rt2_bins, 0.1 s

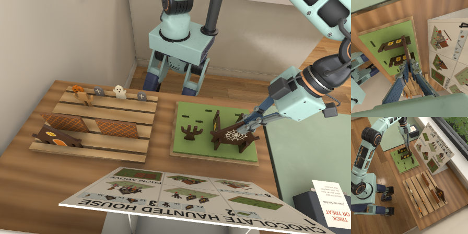R 434 418 139, 12 -34 -93, 93 36 -1, 7. Camera 772 340 545, -54 -21 -81, -45 89 7

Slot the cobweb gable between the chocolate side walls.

0 128 128 126 128 128 128 254
